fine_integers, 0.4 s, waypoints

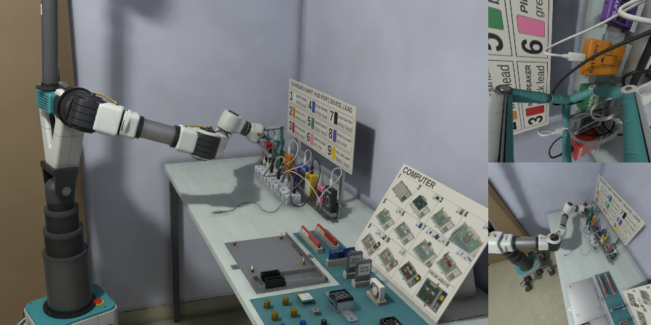R 905 -182 116, 86 -19 -47, -32 52 -79, 4, tips 0 -5 167, 7 2 166, -13 0 168. Base. Camera -624 -1906 796, 58 76 -31, 80 -60 1
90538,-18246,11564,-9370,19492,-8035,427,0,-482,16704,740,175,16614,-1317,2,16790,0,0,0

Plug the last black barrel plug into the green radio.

90529,-18198,11571,-9382,19479,-8069,2558,0,-1924,16747,1562,903,16717,-1668,950,16771,-13,0,1
